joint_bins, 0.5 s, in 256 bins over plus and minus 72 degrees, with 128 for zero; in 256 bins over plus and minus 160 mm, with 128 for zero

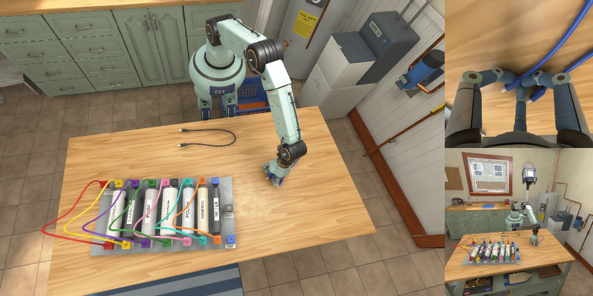R joints -14 58 65 -8 49 -25, 625 136 -1, 5 -7 -100, 73 68 -1, 10, tips 0 -17 132, 8 8 130, -6 9 129. Torso joints 304. Base. Camera 884 -197 937, -42 12 -90, 19 98 4

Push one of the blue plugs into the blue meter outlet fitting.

128 125 129 128 130 128 0 128 132 126 125 126 125 133 125 125 128 128 128 128
